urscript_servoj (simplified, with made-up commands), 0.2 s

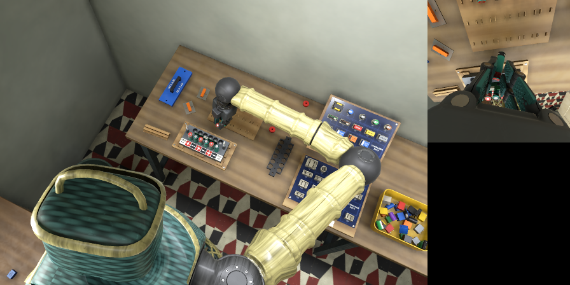R joints 75 32 86 108 79 81 107, 639 -7 909, -7 4 -100, -51 -86 0, 17. Torso joints 786. Base. Camera 64 -168 2269, 33 11 -94, 34 -94 1
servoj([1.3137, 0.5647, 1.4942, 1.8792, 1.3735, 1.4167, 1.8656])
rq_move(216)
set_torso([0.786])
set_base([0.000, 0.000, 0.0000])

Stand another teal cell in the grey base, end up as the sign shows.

servoj([1.2844, 0.5465, 1.5397, 1.8339, 1.4975, 1.3921, 1.8810])
rq_move(254)
set_base([0.000, 0.000, -0.0003])
